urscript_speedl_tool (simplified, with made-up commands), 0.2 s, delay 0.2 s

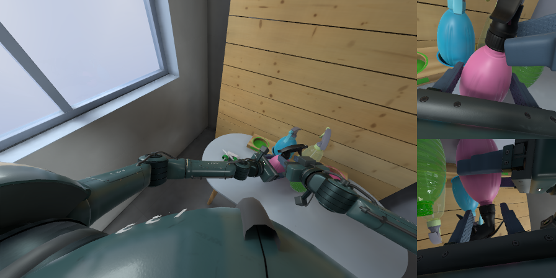R 304 433 309, 3 51 86, -100 2 3, 50. L 307 510 333, 91 30 29, 31 -1 -95, 82. Base. Camera 582, 0 72 69, 100 0 0

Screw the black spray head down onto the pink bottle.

right: speedl(in_tool([-0.062, -0.008, -0.084, -0.14, 0.65, -0.97]), a=5)
right: rq_move(139)
left: speedl(in_tool([0.000, 0.000, 0.000, 0.00, 0.00, 0.00]), a=5)
left: rq_move(76)
set_base([0.000, 0.000, 0.00])
